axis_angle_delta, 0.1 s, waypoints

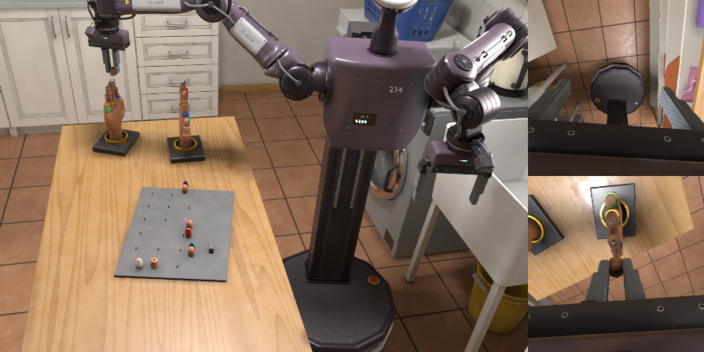R -89 -778 1134, 0 0 -100, -18 -98 0, 16. L 538 61 1184, 0 0 -100, 0 -100 0, 110. Base. Camera 1379 -353 1829, -81 3 -59, 0 100 6

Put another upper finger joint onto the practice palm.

right position: 0.0 0.0 -0.8; rotation: -0.04 0.63 -0.78 0.1; gripper: 0.0
left position: 0.1 0.0 0.0; rotation: -0.70 -0.71 0.01 0.1
base: 0.0 0.0 0.0
